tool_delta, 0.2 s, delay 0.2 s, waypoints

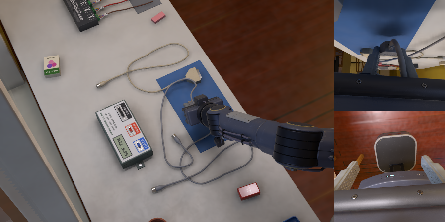R 527 1162 917, 0 100 0, 89 0 45, 110. L -18 1440 882, -33 68 66, -92 -8 -39, 31. Camera 1482, -6 86 51, 100 7 0

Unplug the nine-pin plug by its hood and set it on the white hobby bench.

R500500500500500500500 L510498512499490487469
